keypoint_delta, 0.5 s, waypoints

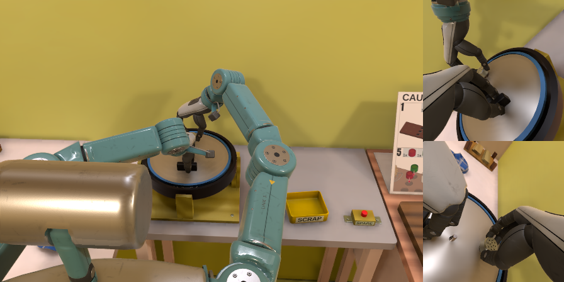R -66 738 959, 0 100 0, -90 0 43, 21, tips 15 28 124, 23 65 125, 4 64 125. L -71 748 840, 1 100 6, -6 6 -100, 8, tips 15 -37 126, 21 -59 126, 4 -59 125. Base. Camera 861, -1 62 78, 100 1 0

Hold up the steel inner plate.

R500498502487500505512500493t502526491i498486496m502485493 L501513502499499505498501490t500473489i499511496m501514493 B500500500
